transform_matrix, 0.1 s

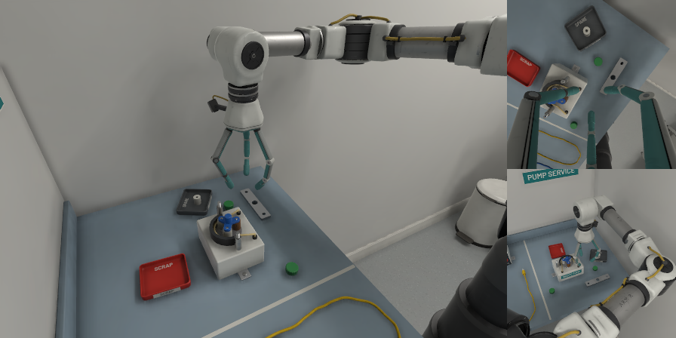R 544 -30 140, 0 0 -100, -64 -77 0, 58, tips 0 -35 200, 31 18 199, -30 17 199. Base. Camera 296 476 550, 34 -76 -56, -91 -41 0
matrix: 0.772 -0.635 -0.001 0.544 -0.635 -0.772 0.002 -0.030 -0.002 -0.001 -1.000 0.140; gripper: 0.058; thumb: 0.000 -0.035 0.200; index: 0.031 0.018 0.199; middle: -0.030 0.017 0.199
base: 0.000 0.000 0.000

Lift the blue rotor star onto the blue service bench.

matrix: 0.772 -0.636 0.000 0.541 -0.636 -0.772 0.003 0.030 -0.002 -0.002 -1.000 0.149; gripper: 0.057; middle: -0.031 0.017 0.199
